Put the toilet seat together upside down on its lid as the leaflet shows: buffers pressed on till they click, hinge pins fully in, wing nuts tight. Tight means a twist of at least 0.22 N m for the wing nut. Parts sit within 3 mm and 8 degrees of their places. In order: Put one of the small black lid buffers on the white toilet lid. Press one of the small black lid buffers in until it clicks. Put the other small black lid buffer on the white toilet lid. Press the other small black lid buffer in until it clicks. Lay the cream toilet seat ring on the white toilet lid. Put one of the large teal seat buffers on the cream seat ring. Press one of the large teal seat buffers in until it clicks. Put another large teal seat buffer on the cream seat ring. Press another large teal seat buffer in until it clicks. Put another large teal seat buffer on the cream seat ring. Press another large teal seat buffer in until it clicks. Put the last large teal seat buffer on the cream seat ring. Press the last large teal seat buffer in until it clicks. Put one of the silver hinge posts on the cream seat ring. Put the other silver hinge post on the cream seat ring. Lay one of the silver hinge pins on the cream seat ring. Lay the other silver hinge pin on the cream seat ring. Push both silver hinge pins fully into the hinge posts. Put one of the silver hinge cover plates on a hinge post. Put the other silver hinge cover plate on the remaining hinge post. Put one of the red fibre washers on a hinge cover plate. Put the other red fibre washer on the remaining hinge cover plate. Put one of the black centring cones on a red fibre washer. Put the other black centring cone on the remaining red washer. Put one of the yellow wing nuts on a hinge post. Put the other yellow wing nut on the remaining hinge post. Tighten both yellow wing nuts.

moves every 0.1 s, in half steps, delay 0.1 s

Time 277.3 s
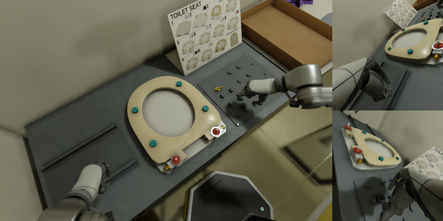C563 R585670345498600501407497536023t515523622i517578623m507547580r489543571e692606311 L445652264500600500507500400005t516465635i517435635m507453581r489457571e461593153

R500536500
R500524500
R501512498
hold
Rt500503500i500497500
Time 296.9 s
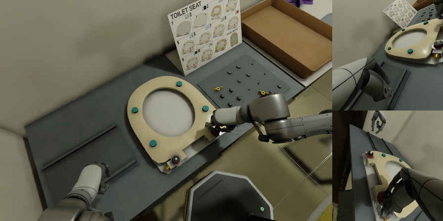C563 R546664311497600500402498520011t517531621i518569623m507549568r489547560e658629308 L445652264500600500507500400005t516465635i517435635m507453581r489457571e462593153

R503516499t500509499
R503516499t500507499i501493498
R503506499t500502499i500497499
Rt500500499i500500499
Rt500500499
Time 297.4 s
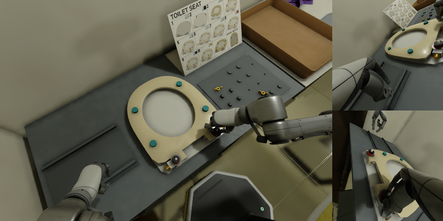C563 R546666311497600500402498520013t516530622i518569623m507549568r489547560e659630307 L444652264500600500507500400005t516465635i517435635m507453581r489457571e461593153

Rt500500499i500501500
Rt500499500i500501500
Rt500497500i500503500
Rt500496500i500503500
Ri500503500m500500501r500499501
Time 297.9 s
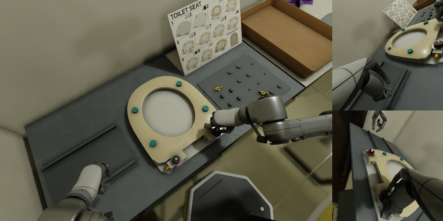C563 R546667311498600500402498520017t516528621i518572623m507549568r489547560e659630307 L445652264500600500507500400005t516465635i517435635m507453581r489457571e461593153

Ri500502500m500499506r500498505
Rt500500501i499502501r500499506
Rt500500501m500500506r500499506
Rm500500506r500499506
Rm500499506
